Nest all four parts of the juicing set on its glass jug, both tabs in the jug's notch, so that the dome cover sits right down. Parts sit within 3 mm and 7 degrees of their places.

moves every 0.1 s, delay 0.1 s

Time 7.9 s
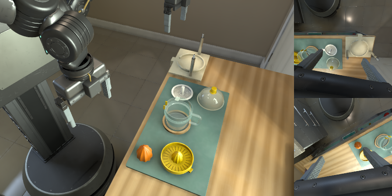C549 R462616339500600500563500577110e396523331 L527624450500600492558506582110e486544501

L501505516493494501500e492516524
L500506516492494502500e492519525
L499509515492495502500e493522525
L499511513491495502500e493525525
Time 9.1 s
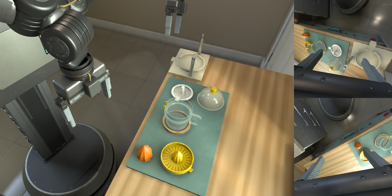C549 R462616339500600500563500577110e396523331 L525640457490587452542547578110e481578527

L497517472490506504500e516536497
L497514467490507503500e519534491
L497512464492508503500e522529487
L497509463493509502500e524524483
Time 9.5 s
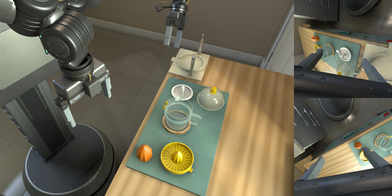C549 R462616339500600500563500577110e396523331 L525647445481579441545560566110e488593526

L496507462494509502500e524521480
L497503461495509501500e524517477
Re501499499 L497503463497508501500e524508475
L498502464500508500500e524501473
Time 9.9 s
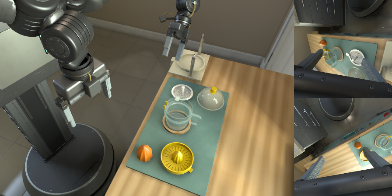C549 R462616339500600500563500577110e397523331 L523650429471573438551566554110e498602517

L498501464502507500500e524495470
L498501467504507499500e523490469
L499503473506506498500e520487470
L500503478508505497500e518484470
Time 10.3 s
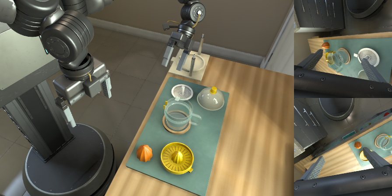C549 R462616339500600500563500577110e396523331 L523651415465575444557564551110e507601506

L501502482510505495500e516478469
L502501486511505494500e514476470
L503499490512504493500e511473470
L505498494512504492500e507468472
